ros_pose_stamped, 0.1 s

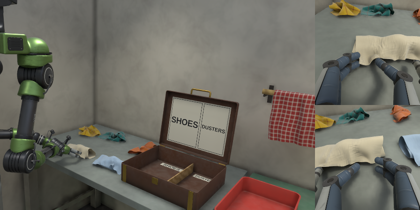R 416 -60 819, 84 0 -54, 0 -100 0, 34, tips 0 -26 145, 12 25 147, -12 25 147. L 415 87 817, 84 0 -54, 0 -100 0, 34, tips 0 26 145, 12 -25 146, -12 -25 146. Base. Camera -603 -1374 1532, 80 56 -23, 58 -81 5
right_pose: {position: {x: 0.4162, y: -0.0603, z: 0.8191}, orientation: {x: -0.878, y: 0.000, z: -0.479, w: 0.001}}
right_gripper: {position: 0.0339}
right_thumb: {thumb_x: 0.0000, thumb_y: -0.0263, thumb_z: 0.1453}
right_index: {index_x: 0.0115, index_y: 0.0249, index_z: 0.1469}
right_middle: {middle_x: -0.0115, middle_y: 0.0246, middle_z: 0.1467}
left_pose: {position: {x: 0.4145, y: 0.0867, z: 0.8169}, orientation: {x: 0.879, y: 0.000, z: 0.477, w: 0.001}}
left_gripper: {position: 0.0340}
left_thumb: {thumb_x: 0.0000, thumb_y: 0.0260, thumb_z: 0.1449}
left_index: {index_x: 0.0115, index_y: -0.0252, index_z: 0.1464}
left_middle: {middle_x: -0.0115, middle_y: -0.0251, middle_z: 0.1463}
base: {forward: 0.0000, left: 0.0000, turn_left: 0.000}

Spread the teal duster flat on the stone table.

right_pose: {position: {x: 0.4080, y: -0.0635, z: 0.8598}, orientation: {x: -0.897, y: -0.001, z: -0.442, w: 0.002}}
right_gripper: {position: 0.0345}
right_thumb: {thumb_x: 0.0000, thumb_y: -0.0262, thumb_z: 0.1451}
right_index: {index_x: 0.0115, index_y: 0.0251, index_z: 0.1469}
right_middle: {middle_x: -0.0115, middle_y: 0.0250, middle_z: 0.1468}
left_pose: {position: {x: 0.4068, y: 0.0904, z: 0.8581}, orientation: {x: 0.898, y: 0.001, z: 0.439, w: 0.003}}
left_gripper: {position: 0.0346}
left_index: {index_x: 0.0115, index_y: -0.0254, index_z: 0.1462}
left_middle: {middle_x: -0.0115, middle_y: -0.0260, middle_z: 0.1461}
